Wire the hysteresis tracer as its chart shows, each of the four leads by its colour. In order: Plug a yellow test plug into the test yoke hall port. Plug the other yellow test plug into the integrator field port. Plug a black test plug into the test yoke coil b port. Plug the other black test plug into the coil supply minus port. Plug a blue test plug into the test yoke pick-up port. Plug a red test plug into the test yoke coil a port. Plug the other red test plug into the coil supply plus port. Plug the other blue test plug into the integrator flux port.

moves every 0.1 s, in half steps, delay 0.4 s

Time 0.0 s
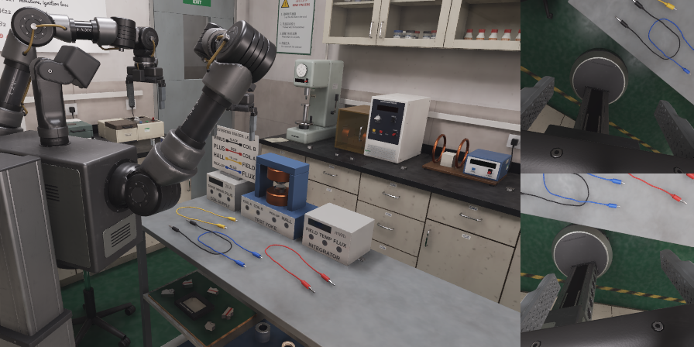C519 R479567520500600500594500466110e490505457 L403555569500600500594500466110e343497521

hold
B497500496
B489500485
B478501470
R500498490 L500496490 B467501454
B458502443
R499496484 L499494486 B452503434
B447504426
L498500500 B444504423
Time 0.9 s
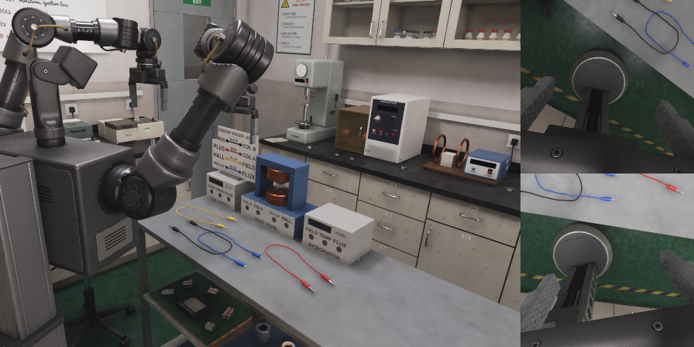C519 R481567510500600499592500461110e488505449 L407556563500600499592499461110e344497518

B444504425
B447504429
B451503434
B458502444
B468501458
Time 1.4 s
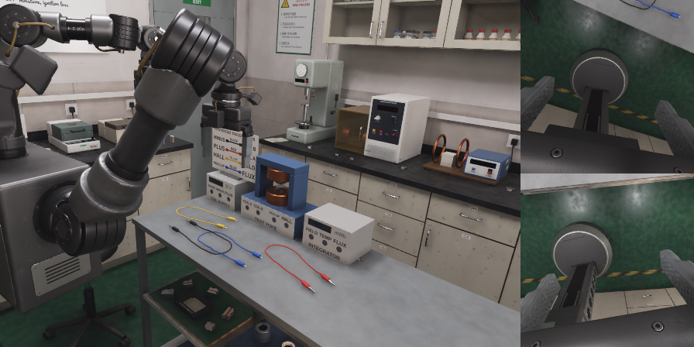C519 R478567455500600500579500439110e471505398 L420555525500600500579500439110e348497500

R502502512 L502504512 B477501470
R504502511 B489501484
B501500491
R506502509 L503502508 B511500485
R505502507 B519500472
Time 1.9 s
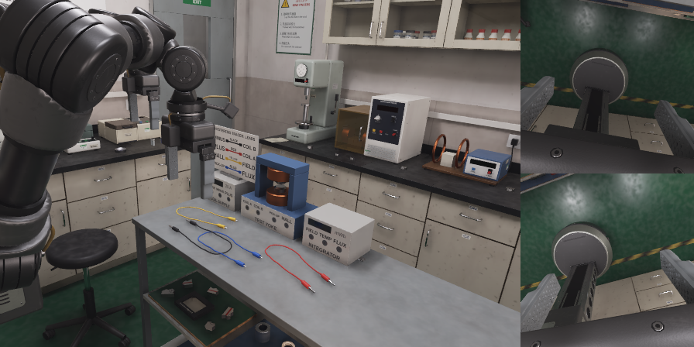C519 R465567414500600501565500424110e445505357 L422555494500600500566500424110e347497483

R504502501 B527499458
L506500497 B535499446
R503502495 B542498437
R504502497 L506502497 B548497429
B551497423
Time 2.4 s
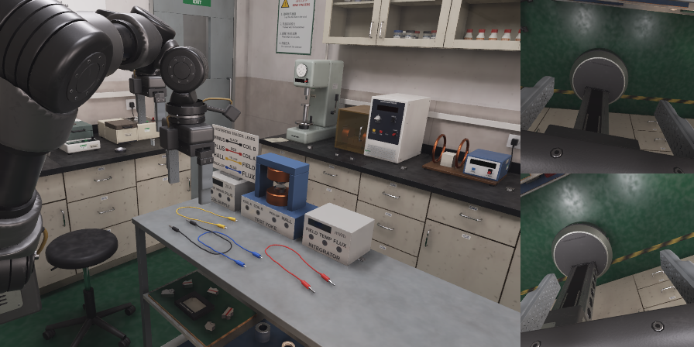C519 R469567408500600500559500419110e443505350 L432555491500600500559499419110e356497485

B554496419
R502500498 B554496418
B554496418
B554496421
B550496426
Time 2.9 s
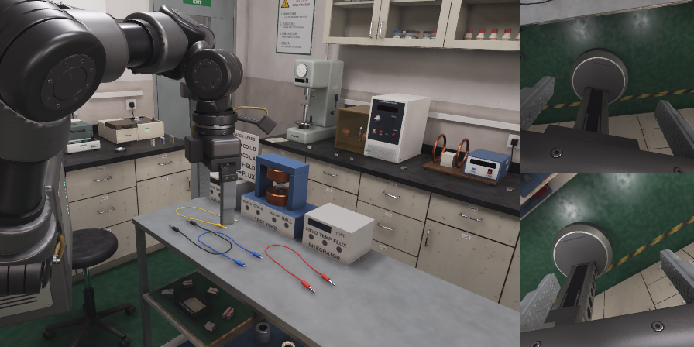C519 R482567391500600500540500408110e444505342 L466555480500600500540500408110e386497491

B546497432
B539497442
L496498501 B532498454
B525498464
R494498503 B516499478
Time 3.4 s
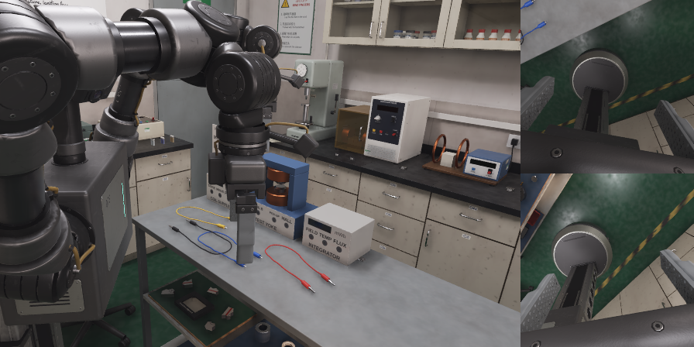C519 R493567366500600500512500401110e442505330 L502555457500600500512500401110e429497490

L497498505 B507499490
R497498505 L495498507
R497496505
hold
hold
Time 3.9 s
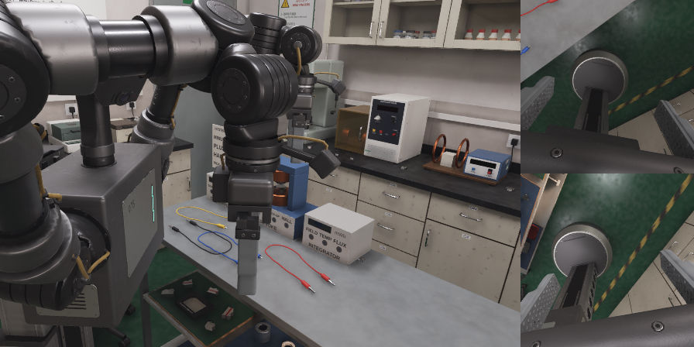C519 R497567353500600500499500400110e440505324 L518555441500600500499500400110e452497483

hold
hold
hold
hold
R498498500 L498498500
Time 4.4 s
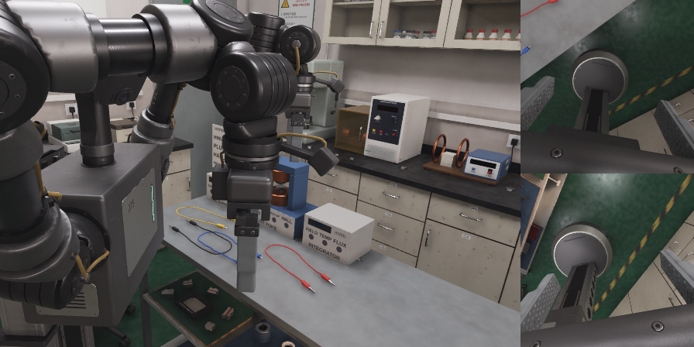C519 R496567354500600500499500400110e440505324 L517555442500600500499500400110e452497484

R500490500e500490500 L500492500e500490500
R502480500e500480500 L502480500e500480500
R500466500e502466500 L500466500e500466500
R498456500e500458500 L498456502e500458500
R498446502e497450505 L498446500e498452498
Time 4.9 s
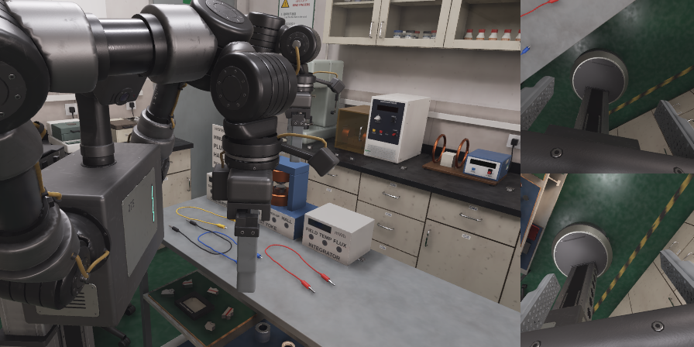C519 R496567354500600500499500400110e440505324 L517555442500600500499500400110e452497484

R500444502e498448509 L500444500e498452498
R500446500e497450507 L500446500e500454498
R500450500e498452502 L500450502e500454500
R500456500e502456498 L500456500e502454500
R500456500e502456498 L500456500e500454500
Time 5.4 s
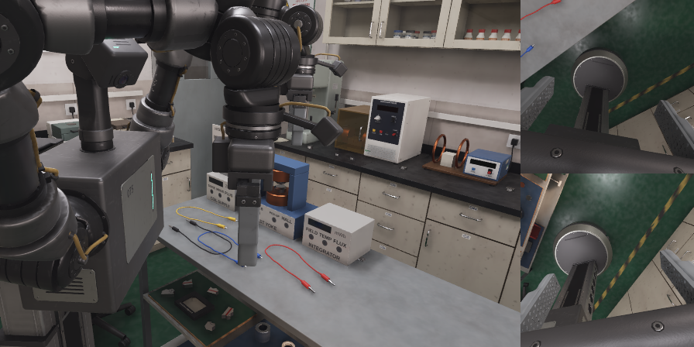C519 R496557354500600500499500400110e440497325 L517545442500600500499500400110e452489483

R500454500e500454500 L500454500e500454500
R500452500e498452502 L500452500e500454500
R500454502e500454500 L498454502e500452500
R498454502e502454498 L498456502e500454500
R500454500e500454498 L500454500e500454500
